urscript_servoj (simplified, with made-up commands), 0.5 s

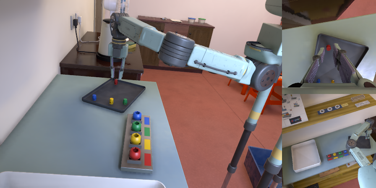R joints -30 103 89 83 77 93 35, 792 -118 56, 0 0 -100, -100 -4 0, 25. Torso joints 560. Camera 579 837 440, 8 -90 -44, -98 -14 11
servoj([-0.5289, 1.7935, 1.5549, 1.4409, 1.3507, 1.6178, 0.6103])
rq_move(201)
set_torso([0.560])

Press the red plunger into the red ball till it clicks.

servoj([-0.5350, 1.7780, 1.5664, 1.4500, 1.3659, 1.5989, 0.6106])
